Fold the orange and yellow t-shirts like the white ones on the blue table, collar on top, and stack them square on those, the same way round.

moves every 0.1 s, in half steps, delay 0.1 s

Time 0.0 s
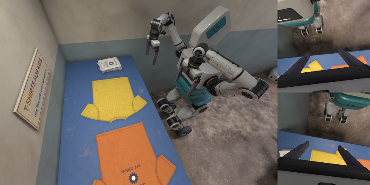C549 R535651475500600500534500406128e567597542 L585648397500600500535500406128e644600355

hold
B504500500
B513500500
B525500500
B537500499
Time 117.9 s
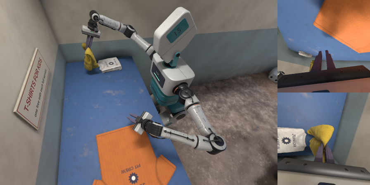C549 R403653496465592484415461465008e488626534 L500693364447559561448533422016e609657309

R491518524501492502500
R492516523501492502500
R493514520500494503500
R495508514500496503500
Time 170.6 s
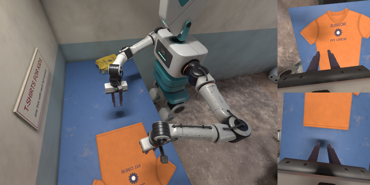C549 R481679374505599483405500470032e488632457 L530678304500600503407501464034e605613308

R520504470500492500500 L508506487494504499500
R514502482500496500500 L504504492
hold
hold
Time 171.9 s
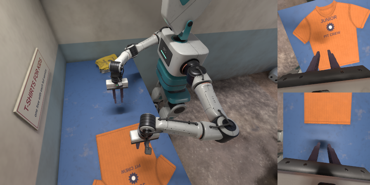C549 R479680389503599483401500483032e501631473 L514679315500600500402500482034e587613308

B484501447
B488500460
R500500497 L502500499 B494500478
B498500491
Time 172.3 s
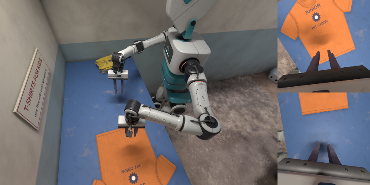C549 R478679406501598483400500496032e509631483 L503679327500600500400500496034e576613310

L500502497 B500500491
B499500480
B498500467
L500498503 B497500456
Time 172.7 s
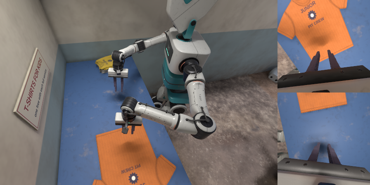C549 R477679410500599483400500501032e512631486 L499679331500600500400500501034e571613311

L498498501 B497500447
B497501439
R500500503 L498500501 B496501433
B495500428
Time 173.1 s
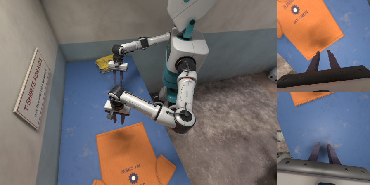C549 R474679433497599483402500519032e523631503 L480679351500600500402500519034e544613319

B495500425
B496500424
L498500501 B496500425
B496500427
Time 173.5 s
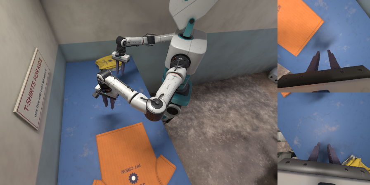C549 R475679458494598484408500538032e536631515 L464679376500600500408500538034e524613330

L500500500500500500500 B496501432
L502500499 B496501438
B496500446
B497500455
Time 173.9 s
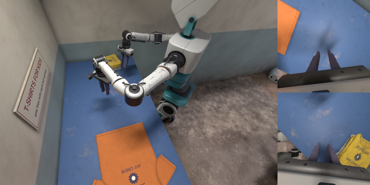C549 R482679485490598486419500559032e556631527 L453679408500600500419500559034e499613351

R500500500 B498500466
R499500498 L500500497 B499500477
R498500497 B500500488
L500500497 B495500497
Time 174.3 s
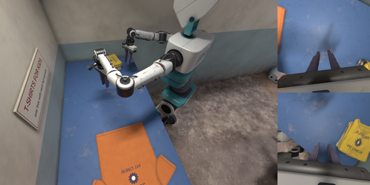C549 R487679495489598487425500566032e563631530 L451679421500600500425500566034e492613359

R499500498 B482500501
B467500501
B459500500
B462500500
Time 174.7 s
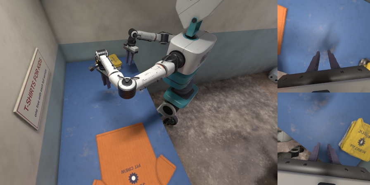C549 R494680489489599487425500566032e572631522 L458679415500600500425500566034e502613351

B475500500
B492500501
B501500506
B502500515
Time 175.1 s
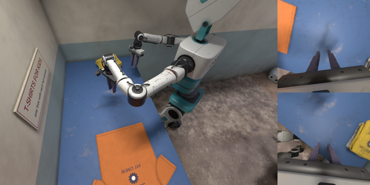C549 R501679482489599487425500566032e576631517 L465678408499600500425500566034e507613345

B500500526
L501498494500498500500 B499500535
R500500497 B499500543
B499500550
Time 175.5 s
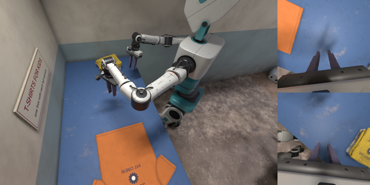C549 R497679472490599486419500559032e568631513 L468679395500600500419500558034e517613335

B498500557
R500500497 L502500499 B498500563
B498500568
B498500573
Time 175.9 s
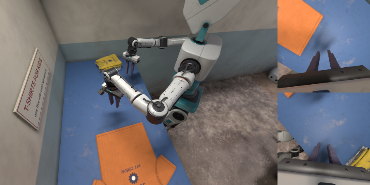C549 R493680449493599484410500543032e554631502 L478679369500600500410500543034e538613318

L502500499 B498500576
B498499579
B498499580
L500500500 B498500580
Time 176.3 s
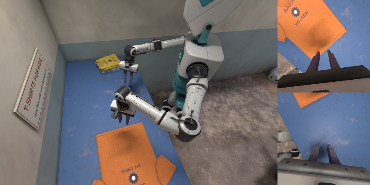C549 R493680420497599483402500521032e541631485 L498679337500600500402500520034e570613302

B499500579
B499500577
B498500573
B498500569
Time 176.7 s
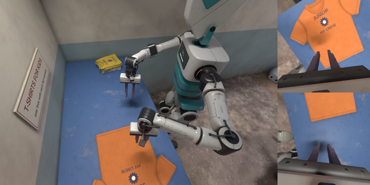C549 R501680390501599483400500497032e531631465 L525679312500600500400500496034e602613295

B498500564
B499500558
L498500501 B499500551
B499500543
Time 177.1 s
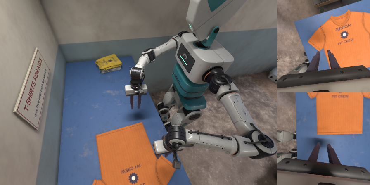C549 R512680369504599484402500478032e527631449 L551679296500600500403500477034e628613294

R498500501 B499500535
L498500501 B499500527
B500500518
R498500501 L496500501 B500500508
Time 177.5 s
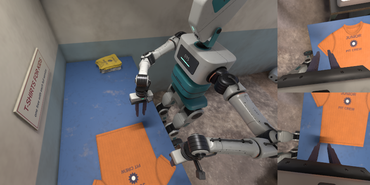C549 R518680359505599484405500469032e527631442 L564679291500600500405500468034e639613295

hold
hold
hold
hold
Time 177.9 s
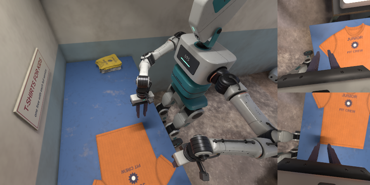C549 R519680358506599484405500468032e527631441 L565679290500600500406500467034e640613296

R502512499 L503512500
R503524500 L503526500
R503534500 L504536499
R503540498 L506542501
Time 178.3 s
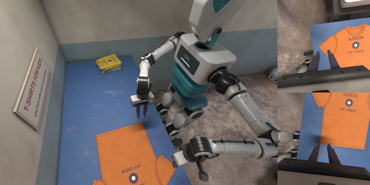C549 R520683358506599484405500468032e527633442 L566682290500600500406500467034e641613296

R503546498500498500500 L506546501
R504548499 L506550501
R503550500 L504552499
R502552499 L504554499
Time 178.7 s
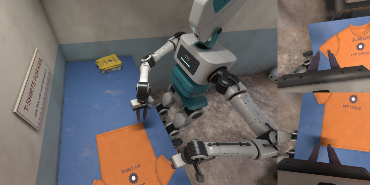C549 R520693358506599484406500467032e528638442 L567693290500600500406500467034e641615296

R502550499 L503554500
R503550500 L501552502501498502500
R500546500 L500546500
R500542500500498500503 L502542499
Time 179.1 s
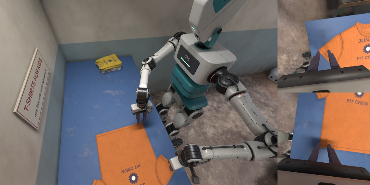C549 R521705358506599484406500467032e531642442 L568705290500600500406500466034e639617296

R500534500 L500536500
R500526500 L500528500
R500516500 L500516500
R500504500498500501503
